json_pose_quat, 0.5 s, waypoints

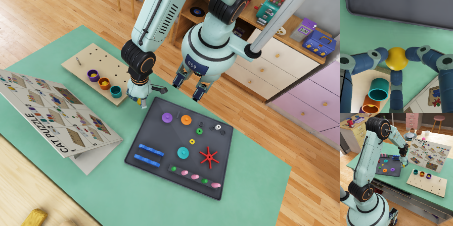R 458 -66 102, 0 0 -100, 100 -10 0, 27, tips 0 -21 146, 19 11 146, -19 11 146. Base. Camera 697 154 688, -41 -13 -90, -57 81 14
{"arm": {"position": [0.458, -0.066, 0.102], "rotation": [0.001, 0.741, 0.671, 0.000], "gripper": 0.027, "thumb": [0.000, -0.021, 0.146], "index": [0.019, 0.011, 0.146], "middle": [-0.019, 0.011, 0.146]}, "base": [0.000, 0.000, 0.000]}

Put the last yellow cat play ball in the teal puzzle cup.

{"arm": {"position": [0.469, -0.182, 0.099], "rotation": [0.003, 0.741, 0.671, -0.002], "gripper": 0.012, "thumb": [0.000, -0.012, 0.143], "index": [0.008, 0.005, 0.141], "middle": [-0.008, 0.004, 0.141]}}
